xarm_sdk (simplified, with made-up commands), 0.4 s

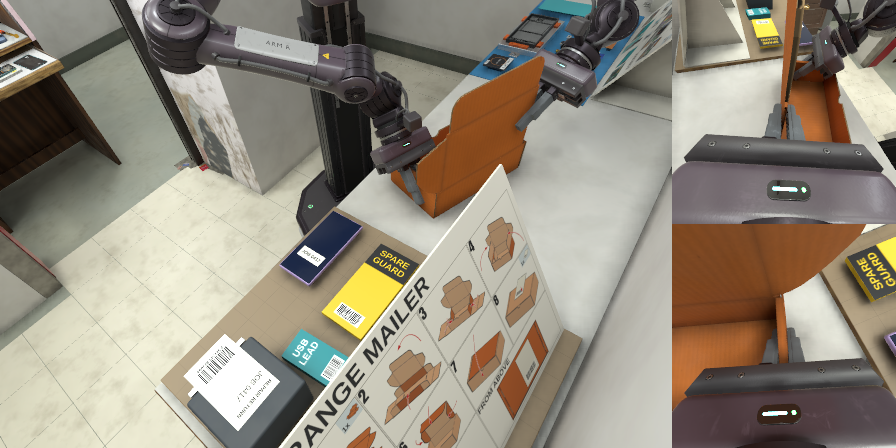R 526 -78 30, 64 10 -76, 16 -99 0, 9. L 533 113 136, 12 -81 -57, -99 -15 0, 7. Base. Camera 995 -384 627, -62 17 -77, 39 92 -11
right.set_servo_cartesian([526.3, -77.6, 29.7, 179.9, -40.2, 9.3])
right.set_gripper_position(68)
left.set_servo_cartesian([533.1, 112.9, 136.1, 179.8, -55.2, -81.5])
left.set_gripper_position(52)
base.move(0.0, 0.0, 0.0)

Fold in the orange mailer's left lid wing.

right.set_servo_cartesian([526.4, -76.9, 25.9, 179.8, -40.1, 9.1])
right.set_gripper_position(32)
left.set_servo_cartesian([533.5, 112.7, 135.6, 180.2, -55.2, -81.4])
left.set_gripper_position(199)
